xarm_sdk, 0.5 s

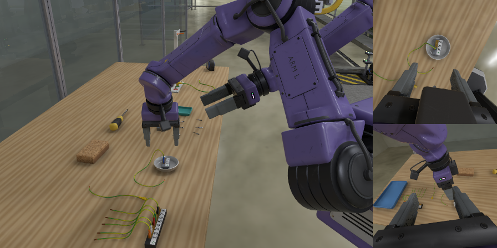R 459 194 256, 39 83 -40, 91 -42 2, 70. L 561 282 130, 23 -13 -96, -50 -87 1, 70. Camera -135 623 563, 77 -47 -44, -52 -86 0
right.set_servo_cartesian([459.1, 194.5, 256.2, 177.6, -66.3, 67.4])
right.set_gripper_position(632)
left.set_servo_cartesian([561.2, 281.5, 130.1, 179.7, -15.2, -29.7])
left.set_gripper_position(635)

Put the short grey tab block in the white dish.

right.set_servo_cartesian([459.4, 194.7, 255.8, 177.6, -66.3, 67.4])
left.set_servo_cartesian([560.0, 282.8, 134.2, 179.7, -15.3, -29.7])
